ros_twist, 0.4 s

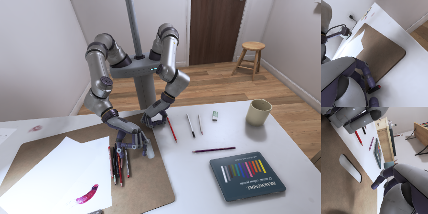R 830 -149 47, 64 -11 -76, 33 93 15, 40, tips 17 8 135, 26 93 136, 5 36 98, -11 30 88. L 677 -33 -5, 19 -5 -98, -3 100 -6, 3, tips 17 -33 113, 25 -69 114, 5 -37 98, -11 -31 88. Camera 1182 -85 542, -75 13 -64, 24 97 -9

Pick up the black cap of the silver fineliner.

right_twist: {linear: {x: 0.000, y: 0.000, z: 0.000}, angular: {x: 0.00, y: 0.00, z: 0.00}}
right_gripper: {position: 0.040}
right_thumb: {thumb_x: 0.000, thumb_y: 0.000, thumb_z: 0.000}
right_index: {index_x: 0.000, index_y: 0.000, index_z: 0.000}
right_middle: {middle_x: 0.000, middle_y: 0.000, middle_z: 0.000}
right_ring: {ring_x: 0.000, ring_y: 0.000, ring_z: 0.000}
left_twist: {linear: {x: 0.003, y: 0.012, z: -0.012}, angular: {x: 0.00, y: 0.00, z: 0.00}}
left_gripper: {position: 0.004}
left_thumb: {thumb_x: 0.000, thumb_y: 0.000, thumb_z: 0.000}
left_index: {index_x: 0.000, index_y: 0.000, index_z: 0.000}
left_middle: {middle_x: 0.000, middle_y: 0.000, middle_z: 0.000}
left_ring: {ring_x: 0.000, ring_y: 0.000, ring_z: 0.000}
